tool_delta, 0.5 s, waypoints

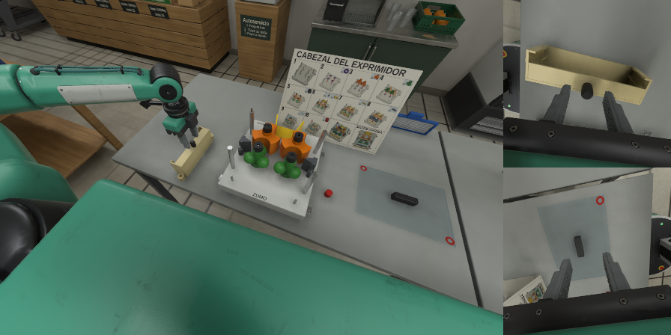R 554 320 172, 0 100 0, -38 0 -93, 44. L -214 462 416, 0 100 0, 32 0 95, 46. Base. Camera 1387, 0 84 54, 100 0 0

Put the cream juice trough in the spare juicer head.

R500500500 L500500521500500500500 B500500500
